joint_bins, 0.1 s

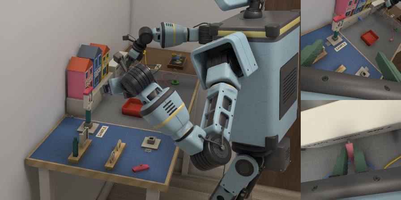R joints 86 16 -80 53 67 -61 19, 685 -125 55, 42 15 -90, 33 -94 0, 13. L joints -21 49 74 119 -67 87 -28, 277 495 273, 68 -54 -50, -56 -82 12, 110. Torso joints 505. Base. Camera -462 1531 836, 46 -78 -43, -84 -54 7

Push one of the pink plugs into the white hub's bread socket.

129 123 129 118 129 130 123 1 128 128 128 128 128 128 128 255 128 128 128 128
